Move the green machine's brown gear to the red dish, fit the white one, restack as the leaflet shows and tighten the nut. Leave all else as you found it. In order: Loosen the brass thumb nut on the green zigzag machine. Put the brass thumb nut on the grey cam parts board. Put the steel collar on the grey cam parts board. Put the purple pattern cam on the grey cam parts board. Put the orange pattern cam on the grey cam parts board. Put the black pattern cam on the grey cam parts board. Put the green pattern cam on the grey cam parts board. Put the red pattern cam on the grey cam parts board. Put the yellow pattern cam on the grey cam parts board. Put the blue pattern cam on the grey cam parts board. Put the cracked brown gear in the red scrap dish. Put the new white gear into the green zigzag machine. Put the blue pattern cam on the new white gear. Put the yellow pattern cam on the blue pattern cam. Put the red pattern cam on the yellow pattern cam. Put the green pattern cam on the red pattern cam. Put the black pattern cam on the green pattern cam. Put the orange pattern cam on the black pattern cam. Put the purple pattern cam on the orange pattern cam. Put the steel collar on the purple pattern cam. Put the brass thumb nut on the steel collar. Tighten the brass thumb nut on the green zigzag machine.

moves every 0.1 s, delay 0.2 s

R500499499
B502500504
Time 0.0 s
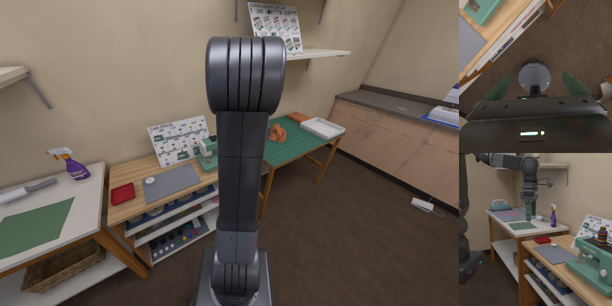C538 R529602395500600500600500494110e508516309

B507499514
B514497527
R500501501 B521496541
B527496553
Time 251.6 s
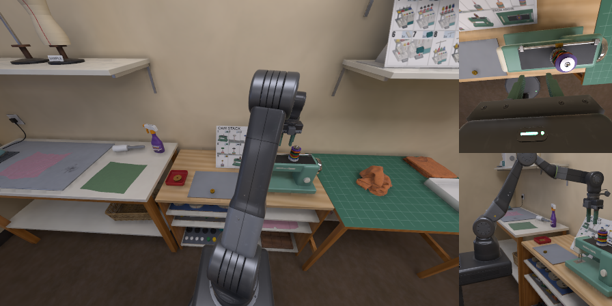C538 R569620413500600500600500495044e526529338

R447512491
R447512490
R446512490
R447511490
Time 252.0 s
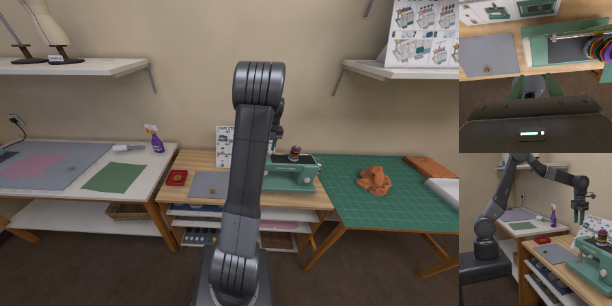C538 R549624410500600500600500494044e518526334

R447512490
R447512490
R447512490
R447512490
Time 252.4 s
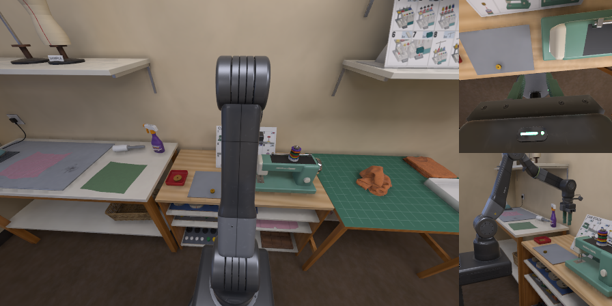C538 R524631406500600500600500494044e507523329

R448513490
R448514491
R450517491
R452523491
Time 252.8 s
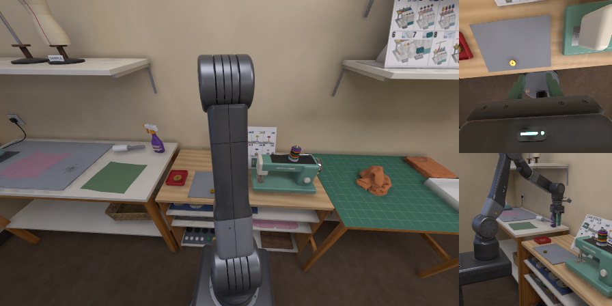C538 R504636402500600500600500494044e501522328

R457531492
R464539493
R473545495
R482549496
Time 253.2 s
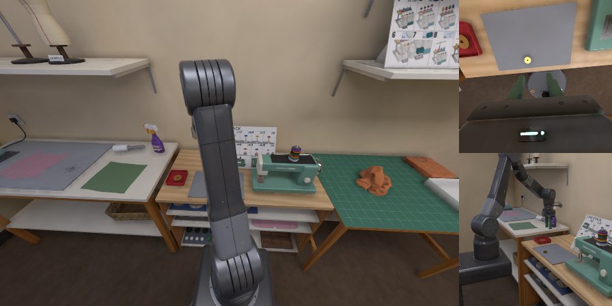C538 R482650399500600500600500494044e490526333

R490552497501501500500
R496553498
R499550499
R501542499500500501500
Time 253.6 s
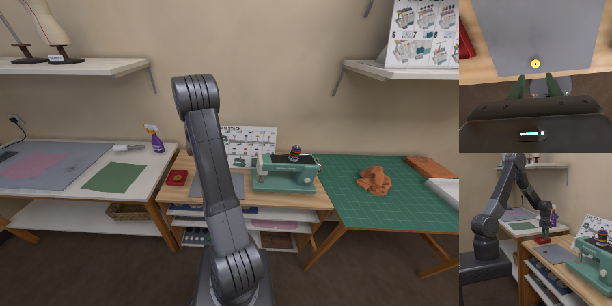C538 R477669397501600500600499493044e483533342

R501530499
R501517499
R500508499
hold
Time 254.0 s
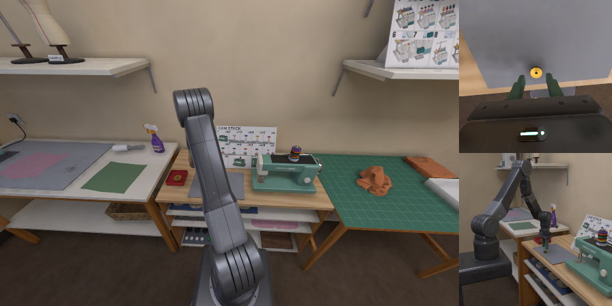C538 R477686397500600500600500493044e478544354

hold
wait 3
R502499499
R503499499
hold
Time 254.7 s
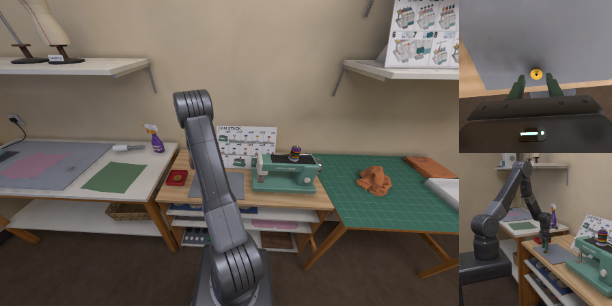C538 R477687397500600500600500493044e477546355

hold
hold
R500505499
R501510499
R501513499
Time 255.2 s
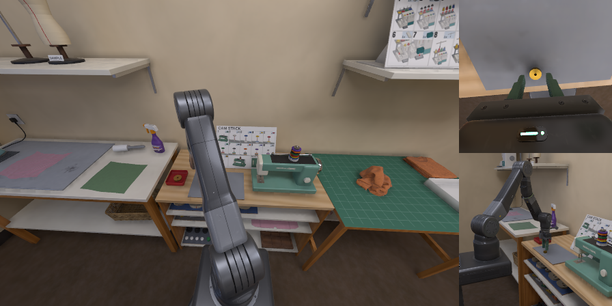C538 R477687397500600500600500493044e478546355

R501513499
R500510499
R500506499
R501502499
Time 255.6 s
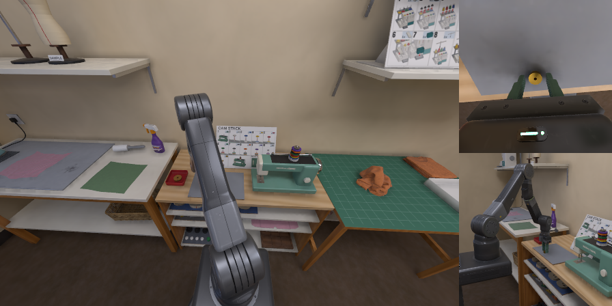C538 R477693397500600500600500493044e476550359

R501500499
hold
R500499499500500500460
R500499499500500500460
R501499499500500500460
hold
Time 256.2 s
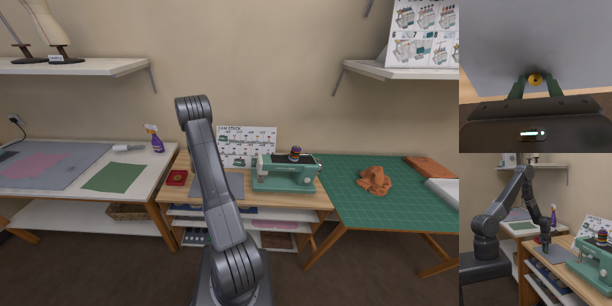C538 R477694397500600500600500493044e476551360

R501499499500500500469
hold
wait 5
R500490500500499500500
R500480500500497500500
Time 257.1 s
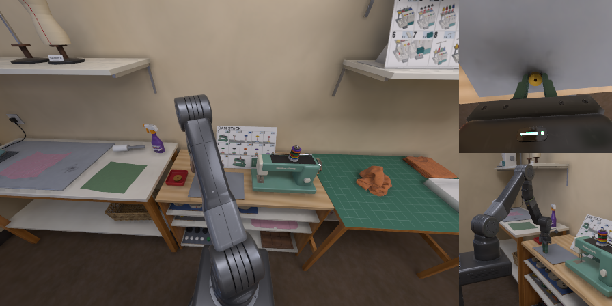C538 R477694397500600500600500493028e476551360

R501469499501491500500
R501461499500485500500
R501457499500482500500
R501458499500481500500
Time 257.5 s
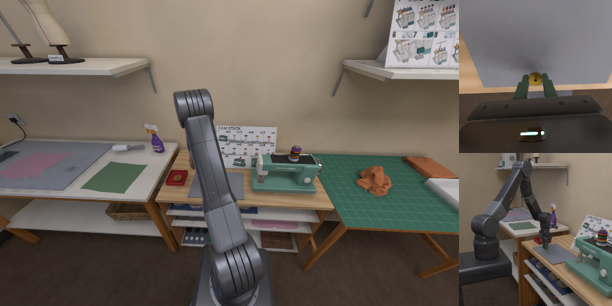C538 R477682397500600500600500506028e479542352

R502458499500481500500
R504458500500481500500
R508459501500481500500
R512460501500482500500
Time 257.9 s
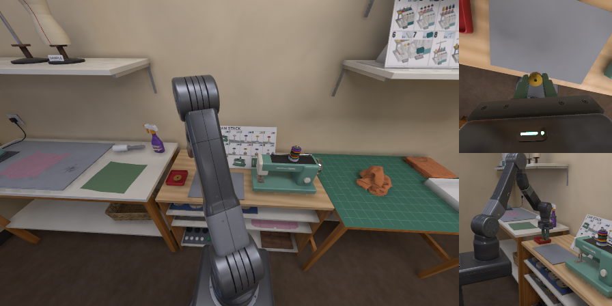C538 R478666397500600500595500531028e483534343

R517462502500482500500
R522465503500481500500
R528469504500481499500
R532473504500481499500
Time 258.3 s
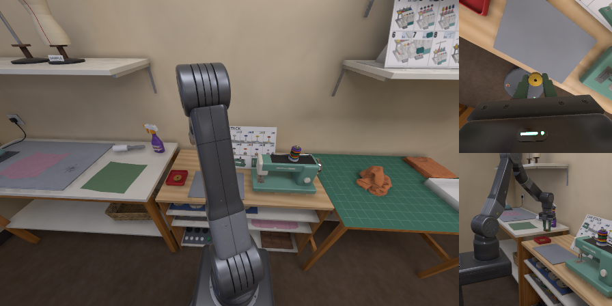C538 R485648399499600500581500559028e491525331

R535478505500481500500
R537481506500481500500
R539485506500482500500
R540487506500482499500
